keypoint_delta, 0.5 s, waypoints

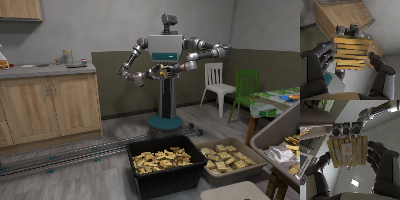R 102 262 1498, 93 -26 -28, 3 -68 73, 90, tips 0 -57 145, 23 50 147, 0 51 147, -23 50 146. L 123 263 1491, -92 26 28, -38 -66 -64, 89, tips 0 57 145, 23 -49 146, 0 -50 146, -23 -50 146. Base. Camera 1205, 0 33 94, 100 0 0

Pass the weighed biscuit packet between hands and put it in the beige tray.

R498501501500506495501496506t500496500i500504500m500504500r500504500 L500499499507513513493488489t500487500i500508500m500508500r500509500 B500500500
